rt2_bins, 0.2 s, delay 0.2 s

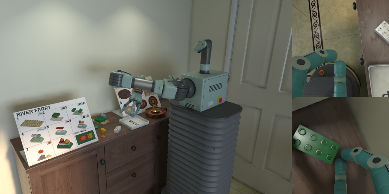R 718 -278 25, 43 30 -85, 58 -82 0, 54, tips 0 -84 146, 9 5 146, -9 5 146. L 337 350 148, -17 52 -84, 95 31 0, 56, tips 0 84 146, 12 -7 147, -9 -5 147. Base. Camera -763 1183 728, 71 -63 -32, -66 -75 1

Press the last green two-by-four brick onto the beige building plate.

0 128 128 128 128 128 128 185 128 139 128 125 126 128 131 126 128 128 128 128 128 128 128 154 128 128 128 128 128 128 128 128 128 128 128 128
